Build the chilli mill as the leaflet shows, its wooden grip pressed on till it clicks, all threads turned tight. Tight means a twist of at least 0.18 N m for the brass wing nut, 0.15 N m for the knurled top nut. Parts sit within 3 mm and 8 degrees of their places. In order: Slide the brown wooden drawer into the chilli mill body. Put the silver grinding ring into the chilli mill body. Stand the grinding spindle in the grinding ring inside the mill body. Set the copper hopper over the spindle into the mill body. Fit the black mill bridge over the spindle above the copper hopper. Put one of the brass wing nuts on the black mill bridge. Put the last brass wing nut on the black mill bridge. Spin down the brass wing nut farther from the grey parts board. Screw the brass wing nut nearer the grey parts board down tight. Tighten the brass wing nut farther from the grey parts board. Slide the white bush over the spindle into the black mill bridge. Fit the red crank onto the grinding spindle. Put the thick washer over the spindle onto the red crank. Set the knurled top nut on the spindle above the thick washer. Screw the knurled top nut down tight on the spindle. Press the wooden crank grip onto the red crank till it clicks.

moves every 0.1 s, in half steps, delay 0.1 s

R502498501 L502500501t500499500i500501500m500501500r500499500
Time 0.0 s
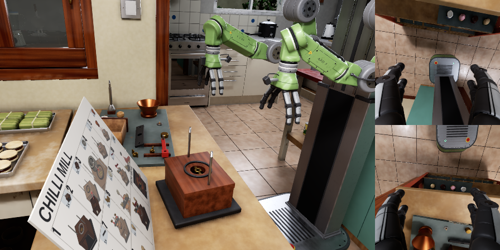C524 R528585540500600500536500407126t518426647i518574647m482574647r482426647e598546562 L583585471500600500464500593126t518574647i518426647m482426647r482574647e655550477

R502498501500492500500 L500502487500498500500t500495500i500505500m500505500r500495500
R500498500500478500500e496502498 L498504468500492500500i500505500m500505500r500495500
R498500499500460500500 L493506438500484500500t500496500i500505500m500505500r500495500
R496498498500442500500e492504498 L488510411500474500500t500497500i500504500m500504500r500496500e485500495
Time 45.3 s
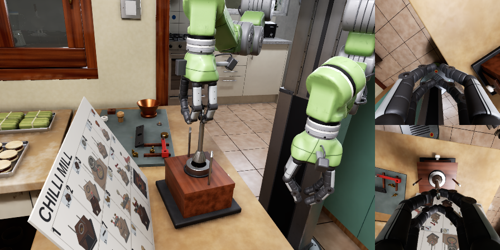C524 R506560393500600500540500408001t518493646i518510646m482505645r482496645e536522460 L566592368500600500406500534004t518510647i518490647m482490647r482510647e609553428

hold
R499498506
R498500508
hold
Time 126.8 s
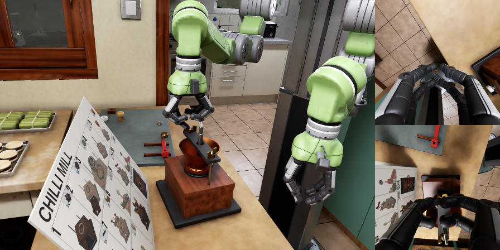C524 R500573409500600500593500537000t500502646i518511609m482511609r482489608e536532474 L566592368500600500406500533004t518510647i518490647m482490647r482510647e609554428

hold
R498496504t501498501
R500486504t501498500
R500476504
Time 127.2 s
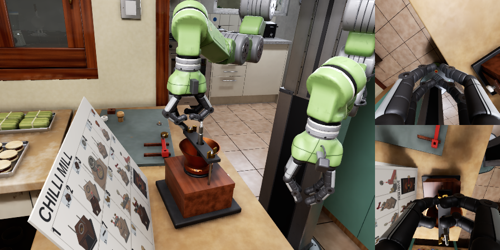C524 R500572409500600500593500537000t500499646i518511609m482511609r482489608e536531474 L566592368500600500406500534004t518510647i518490647m482490647r482510647e609554428

R500470504t501500499
R501474503t500501500
R501484503
Rt500501501
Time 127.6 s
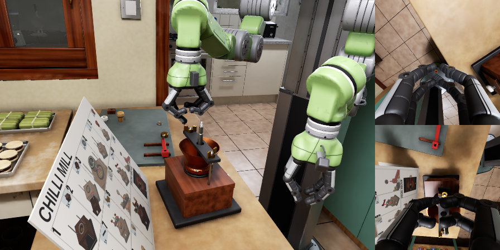C524 R500568409500600500593500537000t501499646i518511609m482511609r482489608e536528473 L566592368500600500406500534004t518510647i518490647m482490647r482510647e609554428

hold
R501498503
hold
Rt502490504i500503511m500504511r500497511
Rt506467508i500520531m500520531r500480531
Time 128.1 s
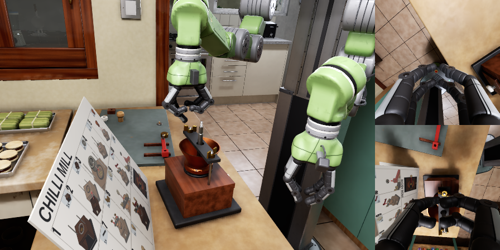C524 R500567409500600500593500537000t501499647i518511609m482511609r482489609e536528473 L566592368500600500406500534004t518510647i518490647m482490647r482510647e609554428

Rt511446504i500546537m500546537r500454537
Rt514447498i500555524m500555524r500445524
Rt509462493i500538507m500538507r500462507
Rt506479493i500520498m500520498r500479498
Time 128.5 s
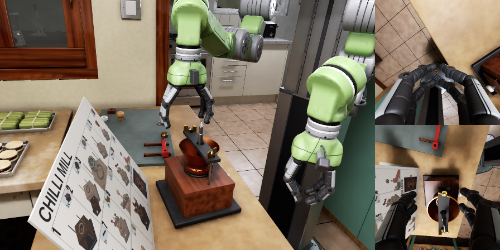C524 R500567409500600500593500537114t515436650i518566648m482566648r482434648e536528473 L567592368500600500406500534004t518510647i518490647m482490647r482510647e609554428

Rt503490496m500508498
Ri500504499r500496499
R500498504500498500500t501504500i500497500m500497500r500503500
R502492505500484500500t501508500i500495500m500495500r500506500
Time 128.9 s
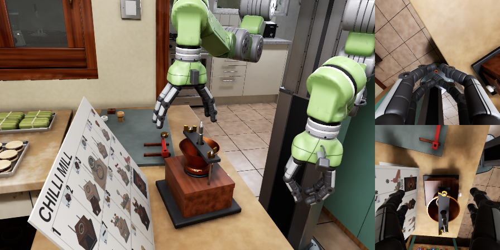C524 R500567409500600500593500537126t518428647i518572647m482572647r482428646e536528473 L567592368500600500406500534004t518510647i518490647m482490647r482510647e609554428

R504486504500466500500t500506500i500495500m500495500
R506478505500440500500t500503500i500496500m500496500r500505500
R506474505500420500500t500502500i500495500m500496500r500505500
R505470507500406500500m500496500r500505500
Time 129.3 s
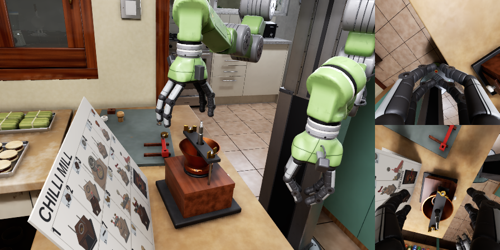C524 R501563409500600500572500569115t518435647i518565647m482566647r482435647e537523474 L566592368500600500406500534004t518510647i518490647m482490647r482510647e609554428

R506472505500400500500t500502500i500496500m500496500r500505500
R506472505500398500500t500503500i500496500m500496500r500505500e502480501
R506474505500398500500t500503500i500496500m500496500r500505500e500492500
R505480507500398500500t500503500i500496500m500496500r500505500e500496500
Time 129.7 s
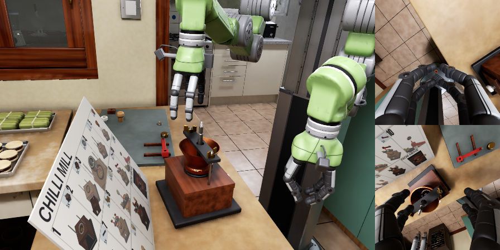C524 R502558410499600500509500600106t518438647i518560647m482560647r482442647e537518475 L567592368500600500406500534004t518510647i518490647m482490647r482510647e609554428

R505486507500398500500t500503500i500496500m500496500r500505500e500494500
R505496507500398500500t500503500i500496500m500496500r500505500e500500500
R506504505501400498500t500503500i500496500m500496500r500505500e501502503
R506526505501404498500t500504500i500496500m500496500r500505500
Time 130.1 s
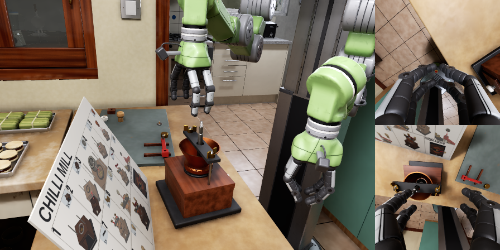C524 R503557410500600500448500585098t518442647i518556647m482556647r482447647e538517475 L567592368500600500406500534004t518510647i518490647m482490647r482510647e609554428

R505546507500412500500t500504500i500496500m500496500r500505500
R504554506500438500500t500504500i500495500m500496500r500505500
R502546505500466500500t500504500i500495500m500495500r500505500
R501526503498486499500t500504500i500495500m500495500r500505500
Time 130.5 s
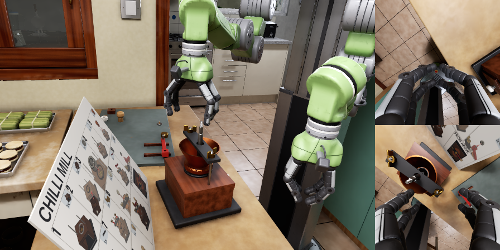C524 R503567411500600501411500545087t518447647i518550647m482551647r482453646e539522477 L566592368500600500406500534004t518510647i518490647m482490647r482510647e609554428

Rt500504500i500495500m500495500r500505500
Rt500504500i500495500m500495500r500505500
Rt500504500i500495500m500495500r500505500
Rt500504500i500495500m500495500r500505500
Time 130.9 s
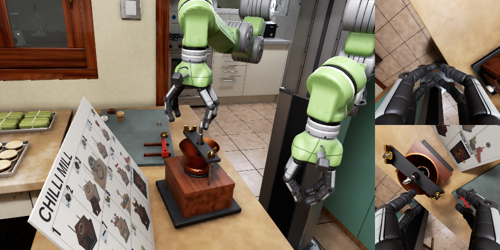C524 R503568411500600500410500543077t518452647i518545647m482546647r482459646e539523477 L566592368500600500406500534004t518510647i518490647m482490647r482510647e609554428

Rt500504500i500495500m500495500r500505500
Rt500504500i500495500m500495500r500505500
Rt500504500i500495500m500495500r500505500
Rt500505500i500495500m500495500r500505500
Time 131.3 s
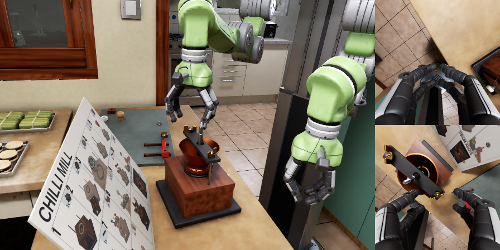C524 R503568411500600500410500543065t518457647i518539647m482539647r482465646e539523477 L566592368500600500406500534004t518510647i518490647m482490647r482510647e609554428

Rt500505500i500495500m500495500r500505500
Rt500505500i500495500m500495500r500505500
Rt500505500i500495500m500495500r500505500
Rt500505500i500495500m500495500r500505500
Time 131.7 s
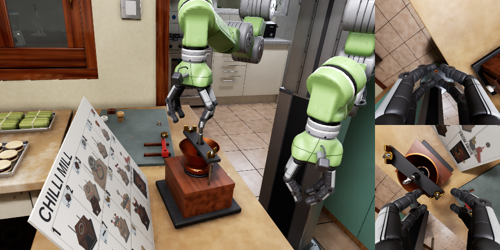C524 R503568411500600500410500543053t518464647i518533647m482533647r482471647e539523477 L567592368500600500406500534004t518510647i518490647m482490647r482510647e609554428

Rt500505500i500495500m500495500r500505500
Rt500505500i500495500m500495500r500505500
Rt500506500i500495500m500495500r500505500
Rt500506500i500495500m500495500r500505500
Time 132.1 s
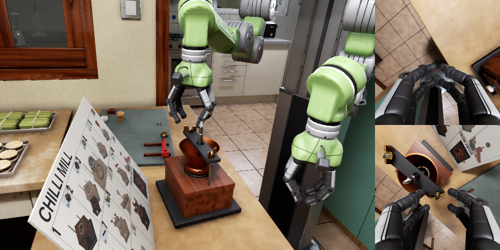C524 R503568411500600500410500543041t518470647i518527647m482527647r482477647e539523477 L567592368500600500406500534004t518510647i518490647m482490647r482510647e609554428

Rt500506500i500495500m500495500r500505500
Rt500506500i500495500m500495500r500505500
Rt500506500i500495500m500495500r500505500
Rt500506500i500495500m500495500r500505500
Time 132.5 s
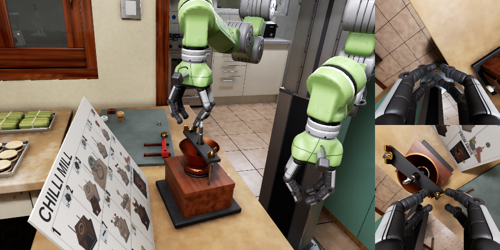C524 R503568411500600500410500543027t518478647i518521647m482522647r482483647e539523477 L567592368500600500406500534004t518510647i518490647m482490647r482510647e609554428

Rt500506500i500495500m500495500r500505500
Rt500506500i500495500m500495500r500505500
Rt500506500i500495500m500494500r500505500
Rt500506500i500495500m500494500r500505500
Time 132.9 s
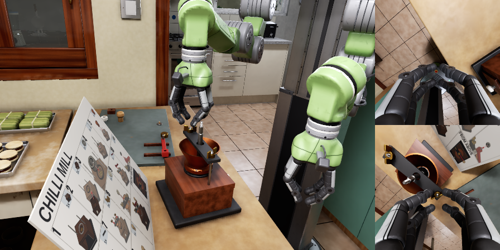C524 R503568411500600500410500543015t518485647i518516647m482516647r482488647e539523477 L567592368500600500406500534004t518510647i518490647m482490647r482510647e609554428

Rt500506500i500495500m500494500r500505500
Rt500506500i500494500m500494500r500505500
R501502503t500506500i500494500m500494500r500505500
R502512505i500494500m500494500
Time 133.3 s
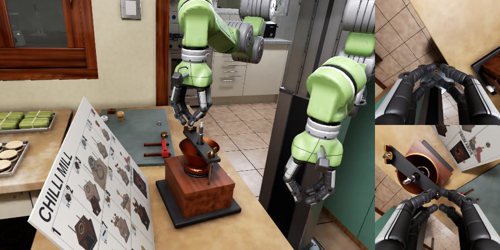C524 R503568411500600500410500543001t518493647i518510647m482509647r482493647e539523477 L567592368500600500406500534004t518510647i518490647m482490647r482510647e609554428

R502522505t500503499i500496499m500496499r500504499
R500526504t500508496i500489495m500489495r500511495
R501522503500508500500t500504498i500494497m500494497r500506497
R501510503501534503500t500504498m500494497r500506497
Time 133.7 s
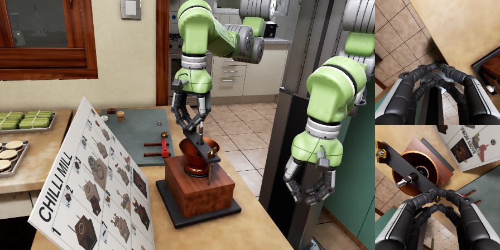C524 R503573411500600500410500544000t518495647i518507647m482507647r482495647e539526478 L567592368500600500406500534004t518510647i518490647m482490647r482510647e609554428

R501502503501560503500i500494497r500506497
R501498503499572502500m500493497
R501500503498572499500m500494497
R500500504500572500500
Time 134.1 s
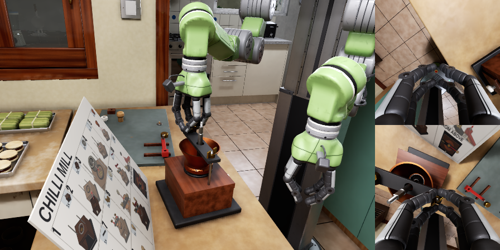C524 R504574411500600500440500580000t518495647i518507647m482507647r482495647e539530477 L567592368500600500406500534004t518510647i518490647m482490647r482510647e609554428

R500498504500572500500i500495498
R501498503500572500500r500505498
R501498503500572500500t500503498
R501498503500574500500m500495498e496506496
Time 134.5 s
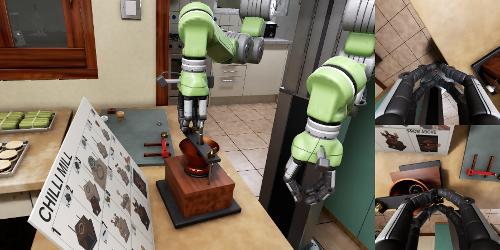C524 R503574411500600501487499599000t518495647i518507647m482507647r482495647e539532476 L566592368500600500406500534004t518510647i518490647m482490647r482510647e609554428

R501498503500574500500e496500498
R500498504500572500500e496498498
R500498504500572500500e497498501
R501498503499574502500i500496498
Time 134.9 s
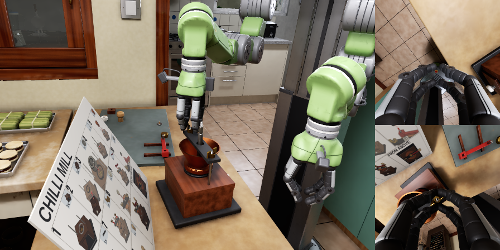C524 R504574411500600501539499592000t518495646i518507647m482507647r482495647e539532476 L567592368500600500406500534004t518510647i518490647m482490647r482510647e609554428

R501498503499564502500r500504498
R501498503500538500500
hold
R500498504500502500500
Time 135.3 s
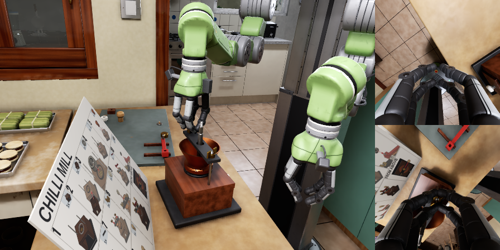C524 R504574411500600501564499577000t518495646i518507646m482507647r482495647e539534476 L567592368500600500406500534004t518510647i518490647m482490647r482510647e609554428

Rt500503499m500496498
hold
R501498503498508499500
R501498503498536499500t500502498
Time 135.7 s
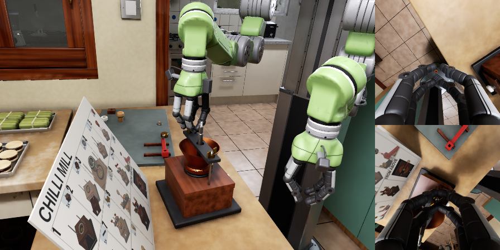C524 R504574411500600500566500575000t518495646i518507646m482507647r482495647e538534476 L567592368500600500406500533004t518510647i518490647m482490647r482510647e609554428

R501500503498564499500i500496498
R499500502499576502500
R500498504499576502500
R501498503500576500500r500503498
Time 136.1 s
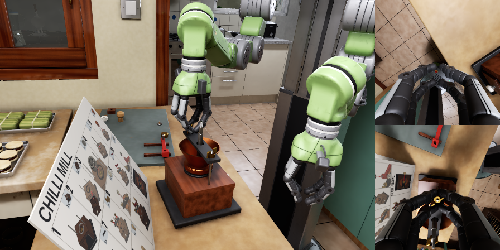C524 R504574411499600500593501536000t518494646i518507646m482508647r482495646e538537475 L567592368500600500406500534004t518510647i518490647m482490647r482510647e609554428

R501500503500568500500
R500498504500542500500m500496498
R500498504
hold
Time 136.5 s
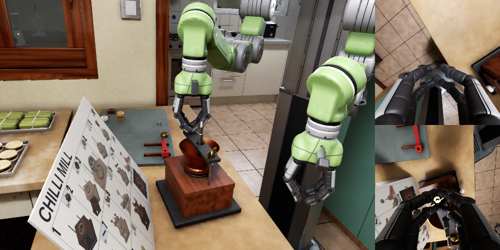C524 R504574411500600500600500505000t518494646i518507646m482507646r482495646e538538475 L566592368500600500406500533004t518510647i518490647m482490647r482510647e609554428

hold
R500498504500524500500e496496498
R498498504500550500500e496492500
R498498504498562499500
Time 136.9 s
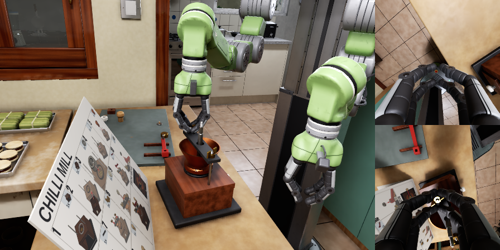C524 R503574411500600500599500488000t518494646i518507646m482507646r482495646e538538475 L567592368500600500406500533004t518510647i518490647m482490647r482510647e609554428

R500498504498564499500
R501498503500564500500m500497498
R501498503500564500500
R501498503500564500500
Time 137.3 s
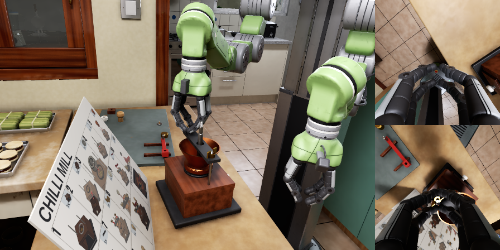C524 R503574411500600500584500446000t518494646i518507646m482508646r482495646e538539474 L566592368500600500406500534004t518510647i518490647m482490647r482510647e609554428

R500498504500560500500i500497499r500502499
R501498503500538500500
R501498503498516499500
hold
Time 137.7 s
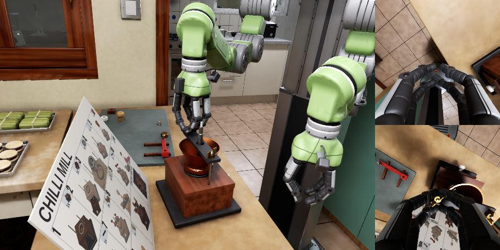C524 R503574411500600500566500424000t518494646i518507646m482508646r482495646e538539474 L567592368500600500406500534004t518510647i518490647m482490647r482510647e609554428

hold
R500498504500528500500
R500496504502556501500
R501498503502570501500
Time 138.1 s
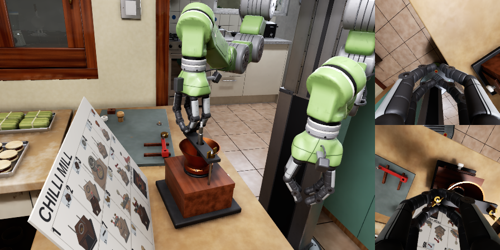C524 R503574411500600500550500414000t518494646i518507646m482508646r482495646e538539475 L567592368500600500406500534004t518510647i518490647m482490647r482510647e609554428

R501498503500570500500
R500496504498570499500
R500498504498572499500
R501498503500572500500t500502499i500498499
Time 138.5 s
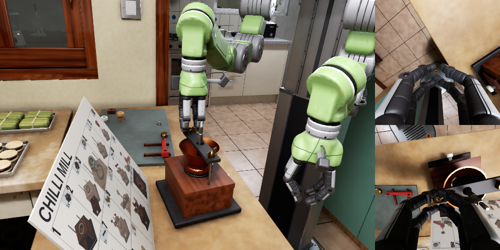C524 R503574411500600500510500401000t518494646i518506646m482508646r482496645e538539474 L567592368500600500406500533004t518510647i518490647m482490647r482510647e609554428

R500498504500498500500
R496498504
Rr500501499
Rt500502499
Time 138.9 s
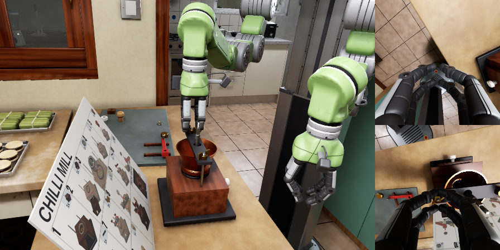C524 R504574410501600500509500400000t518494645i518508646m482508646r482495646e538538475 L567592368500600500406500533004t518510647i518490647m482490647r482510647e609554428

hold
Rt500504499i500493497m500494498r500505498
R496496504499480502500t500514493i500478488m500479489r500519489
R495494506499454502500t500522487i500467478m500469479r500530479
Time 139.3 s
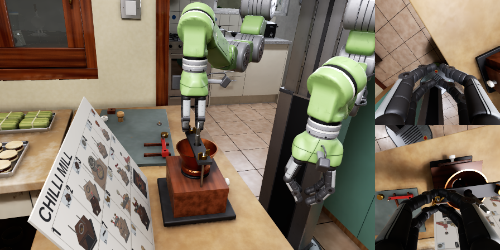C524 R504574411501600500508500400000t518495645i518508646m482507646r482495645e538538475 L567592368500600500406500534004t518510647i518490647m482490647r482510647e609554428

R495488506500444500500t500514492i500476486m500479487r500521487
R497480505500448500500t500507496i500487493m500489494r500511494
R502470501500464500500t500499500i500497499m500499500r500500499
R505460498500482500500t500498500i500499500m500501500r500499500
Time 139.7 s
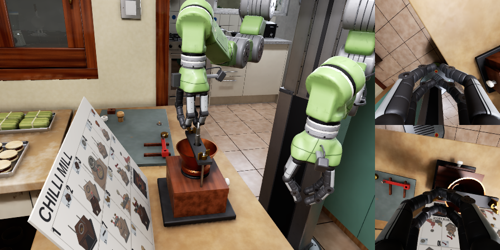C524 R503570411501600500544500410000t518495645i518507646m482507645r482495645e538533475 L566592368500600500406500534004t518510647i518490647m482490647r482510647e609554428

R511446483500474500500
R516436463500452500500m500499499
R519442449499428502500t500496501i500505501m500507502r500493502
R522462446499416502500t500497501i500501501m500504502r500495502
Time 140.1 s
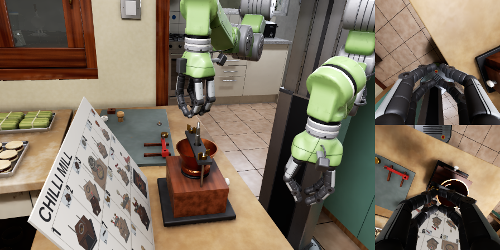C524 R506559404500600500570500429000t518493645i518508646m482509645r482493645e538522470 L567592368500600500406500533004t518510647i518490647m482490647r482510647e609554428

R521478448499410502500t500499501i500499501r500497502
R520490450500408500500m500499500e504448464 Le499502497
R520500452500408500500t500502500i500497500m500497500r500502500e504464464
R521510448498406499500t500503500m500497500r500504500e503480462
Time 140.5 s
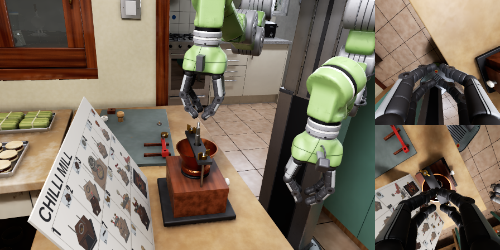C524 R510556393500600501599500486000t518492646i518507647m482511647r482490647e539512462 L567592368500600500406500534004t518510647i518490647m482490647r482510647e609554428

R521530448497412501500i500498500m500497500
R520546447497422501500t500502500m500496500r500504500e503506462
R515552461497444501500t500505497i500490495m500492496r500508496e502520470 Le497500496
R510544476497466501500t500516491i500474485m500477487r500524486
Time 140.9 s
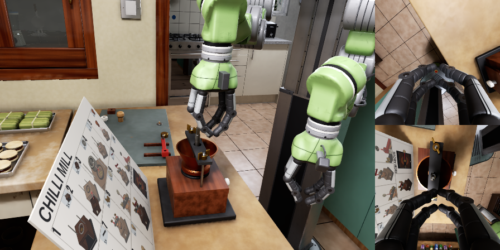C524 R514565382500600501592500539000t518494646i518506647m482507647r482494647e540512454 L567592368500600500406500534004t518510647i518490647m482490647r482510647e609554428

R504526491497484501500t500516491m500477487r500523486
Rt500508496i500485493m500488494r500512494
R500500504t500501499i500496498m500499499r500502499
Rt500501499r500501499
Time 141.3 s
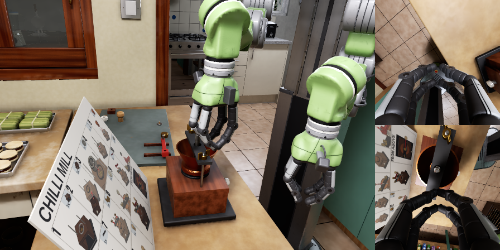C524 R514568380499600500589500546000t518494646i518505647m482507646r482495646e540514453 L566592368500600500406500534004t518510647i518490647m482490647r482510647e609554428

Rt500501499i500496498
R503508504i500496498
R505518503
R507524504
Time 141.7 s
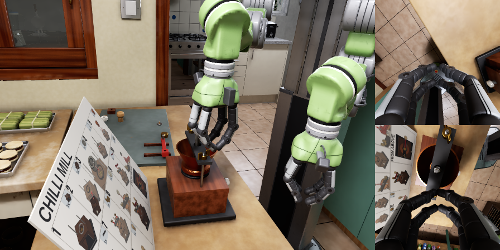C524 R515570380499600500589501546000t518492646i518505646m482507645r482494646e540515453 L567592368500600500406500533004t518510647i518490647m482490647r482510647e609554428

R504524504500502500500
R501518503498520499500
R501508503498548499500
R500500504498566499500r500503499
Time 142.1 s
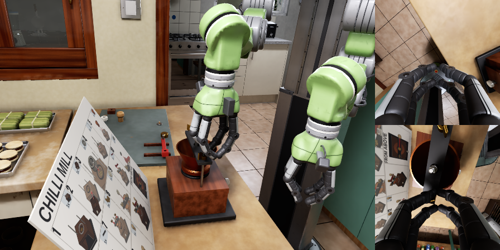C524 R515574380500600500595500531000t518492646i518505646m482507645r482494646e541519453 L567592368500600500406500534004t518510647i518490647m482490647r482510647e609554428

R500496504500570500500
R500498504500570500500
R501498503500572500500i500497498
R500500504500572500500
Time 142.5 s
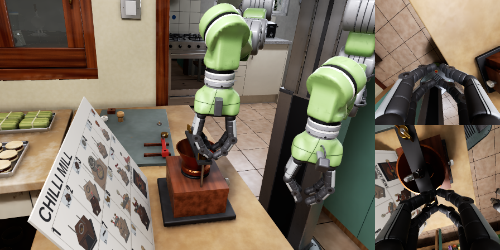C524 R515573379500600499598500482000t518492646i518505646m482508646r482496645e541521453 L567592368500600500406500533004t518510647i518490647m482490647r482510647e609554428

R498502508500572500500
R497502510500572500500
R497504510500572500500
R496502507500572500500r500498501
